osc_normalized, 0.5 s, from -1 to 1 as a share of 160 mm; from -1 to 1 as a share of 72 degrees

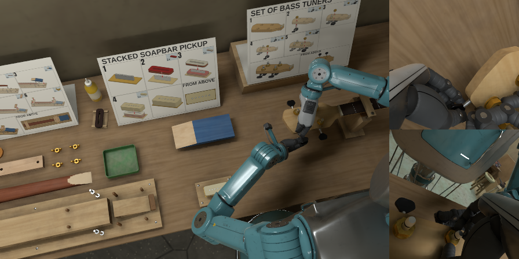R 420 -2 153, -3 2 -100, -89 46 3, 13, tips 18 27 106, 17 67 108, 6 43 74. L 373 -4 132, 18 -98 -7, -5 -8 100, 0, tips 16 -39 124, 25 -55 125, 6 -54 125. Base. Camera 55 451 1273, 36 -7 -93, -20 -98 0

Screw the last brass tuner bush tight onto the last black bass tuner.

[-0.006, 0.002, -0.011, 0.004, 0.005, 0.096, 0.82, 0.000, 0.007, -0.009, 0.006, -0.031, -0.010, 0.000, 0.000, 0.000, 0.000, 0.000, 0.000, 0.000, 0.000, 0.000, 0.99, 0.000, 0.000, 0.000, 0.000, 0.000, 0.000, 0.000, 0.000, 0.000, 0.000, 0.000, 0.000]
